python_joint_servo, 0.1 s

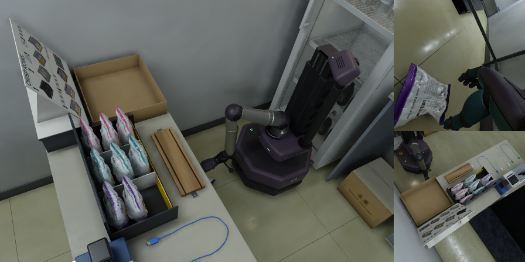R joints 11 68 7 115 10 -51 -35, 506 -55 150, 15 -32 -94, 98 16 10, 84, tips 15 -3 125, 21 97 126, 4 95 125, -13 96 121, -28 96 106. Torso joints 139. Base. Camera 1128 844 1896, -32 -55 -77, -91 41 8
arm.servo_j([0.190, 1.191, 0.120, 2.011, 0.171, -0.890, -0.618])
arm.gripper.move(0.084)
arm.move_thumb(0.015, -0.003, 0.125)
arm.move_index(0.021, 0.097, 0.126)
arm.move_middle(0.004, 0.095, 0.125)
arm.move_ring(-0.013, 0.096, 0.121)
arm.move_little(-0.028, 0.096, 0.106)
torso.move(0.139)
base.move(0.000, 0.000, 0.000)

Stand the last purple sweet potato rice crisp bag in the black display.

arm.servo_j([0.168, 1.247, 0.080, 1.981, 0.031, -0.931, -0.667])
arm.gripper.move(0.096)
arm.move_thumb(0.015, -0.013, 0.122)
arm.move_index(0.021, 0.108, 0.123)
arm.move_middle(0.004, 0.108, 0.123)
arm.move_ring(-0.013, 0.109, 0.119)
arm.move_little(-0.028, 0.106, 0.101)
